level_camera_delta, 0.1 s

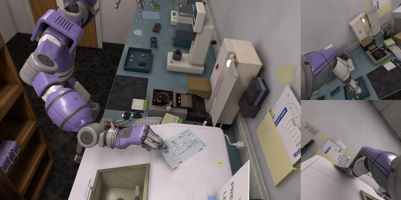R 82 575 389, 86 47 -19, 46 -88 -10, 0, tips 14 39 125, 17 51 126, 6 44 72, -10 40 63. L -68 426 1063, 0 100 0, -100 0 7, 96, tips 15 12 123, 21 -106 124, 4 -106 125, -13 -107 122. Camera 869, 6 70 72, 100 -8 0

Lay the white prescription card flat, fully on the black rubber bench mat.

R499495500500500500501t501508498i501495499m500500498r500501498 L499496500500500500500
